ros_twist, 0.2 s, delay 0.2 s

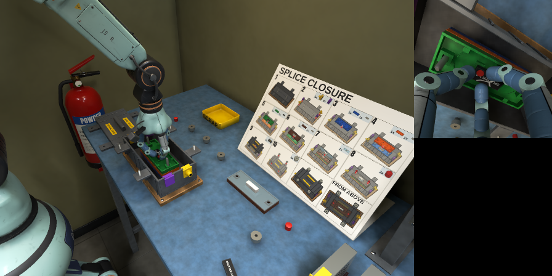R 354 -14 75, 0 0 -100, 0 100 0, 17, tips 0 -20 147, 13 5 146, -14 6 146. Base. Camera 121 -600 581, 46 66 -60, 81 -59 -2

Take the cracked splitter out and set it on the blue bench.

twist: {linear: {x: 0.009, y: -0.048, z: 0.119}, angular: {x: 0.00, y: 0.00, z: 0.00}}
gripper: {position: 0.003}
thumb: {thumb_x: 0.000, thumb_y: 0.000, thumb_z: 0.000}
index: {index_x: 0.000, index_y: 0.000, index_z: 0.000}
middle: {middle_x: 0.000, middle_y: 0.000, middle_z: 0.000}
cmd_vel: {linear: {x: 0.000, y: 0.000}, angular: {z: 0.00}}
